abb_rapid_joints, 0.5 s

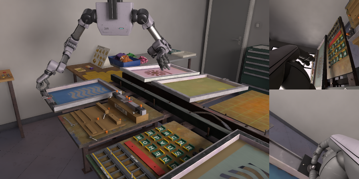R joints -27 38 94 -3 -52 79, 305 -564 37, -1 0 -100, 58 -81 -1, 5, tips 16 31 108, 22 58 110, 5 45 63, -12 42 56, -28 41 51. L joints -24 35 132 -10 -51 4, 427 413 282, 42 53 -74, -90 36 -26, 96, tips 15 12 123, 26 -105 124, 5 -106 125, -16 -106 122, -40 -102 103. Torso joints 707. Base. Camera 1821 337 668, -93 -9 -36, -10 100 0
T_ROB_R: MoveAbsJ [-27.4,38.3,94.1,-2.9,-51.6,78.6], vmax, fine, tool0;
T_ROB_R: g_MoveTo 5.5;
T_ROB_R: Set_thumb [15.5,31.1,108.2];
T_ROB_R: Set_index [21.9,58.4,109.6];
T_ROB_R: Set_middle [5.0,44.6,62.5];
T_ROB_R: Set_ring [-11.7,42.5,56.0];
T_ROB_R: Set_little [-27.8,40.6,50.9];
T_ROB_L: MoveAbsJ [-23.9,35.2,132.2,-10.4,-51.4,3.9], vmax, fine, tool0;
T_ROB_L: g_MoveTo 96.0;
T_ROB_L: Set_thumb [15.0,12.0,123.1];
T_ROB_L: Set_index [25.9,-105.4,124.4];
T_ROB_L: Set_middle [5.0,-106.2,125.3];
T_ROB_L: Set_ring [-16.1,-106.3,121.7];
T_ROB_L: Set_little [-39.7,-102.0,103.2];
Set_torso [706.7];
Set_base [0.0,0.0,0.0];

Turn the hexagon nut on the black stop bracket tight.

T_ROB_R: MoveAbsJ [-34.6,52.2,92.3,38.9,-20.7,17.4], vmax, fine, tool0;
T_ROB_R: g_MoveTo 4.4;
T_ROB_R: Set_thumb [15.5,33.1,108.2];
T_ROB_R: Set_index [21.9,60.1,109.5];
T_ROB_R: Set_middle [5.0,43.9,74.0];
T_ROB_R: Set_ring [-11.5,40.4,65.5];
T_ROB_R: Set_little [-27.5,38.2,58.2];
T_ROB_L: MoveAbsJ [-23.8,34.9,132.2,-10.5,-51.5,3.7], vmax, fine, tool0;
Set_base [0.1,0.2,0.0];
